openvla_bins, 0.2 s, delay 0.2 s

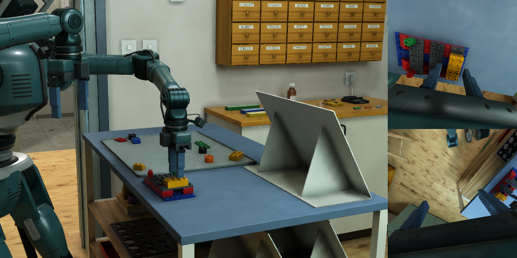R -298 -49 1247, 0 98 21, 33 -20 92, 110. L -50 120 1474, 0 98 21, 41 19 -89, 47. Base. Camera 503, 0 -98 -21

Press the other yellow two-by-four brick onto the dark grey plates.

128 128 128 128 128 128 255 141 112 169 130 149 129 175 128 128 128
